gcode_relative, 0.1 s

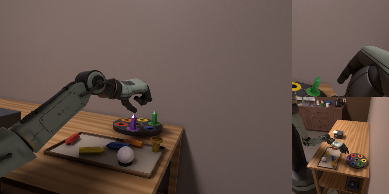R 762 -8 932, 65 8 -76, 73 -35 59, 17, tips 19 31 148, 20 81 150, 8 52 89, -13 48 80. Base. Camera 104 -469 1098, 82 54 -16, 56 -83 7

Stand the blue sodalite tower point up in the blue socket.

G91 G1 X-8.7 Y-0.3 Z-0.6 A-3.6 B1.2 C1.2 S16.7
